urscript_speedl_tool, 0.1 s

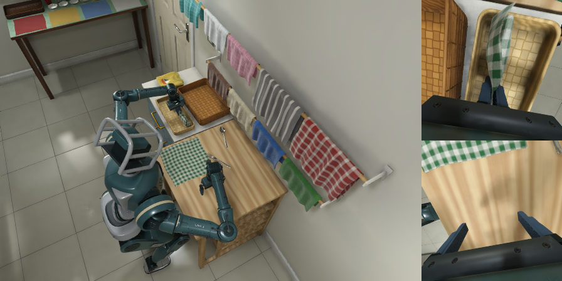R 53 1419 708, -1 100 -1, 88 2 48, 110. L -159 1460 1277, 20 98 -5, -87 15 -47, 6. Base. Camera 1510, 3 81 59, 100 -3 0

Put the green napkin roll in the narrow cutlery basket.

speedl(in_tool([0.000, 0.000, 0.000, 0.00, 0.00, 0.00]), a=5) # right
rq_move(0) # right
speedl(in_tool([-0.011, 0.006, 0.034, 0.00, 0.00, 0.00]), a=5) # left
rq_move(239) # left
set_base([0.000, 0.000, 0.00])
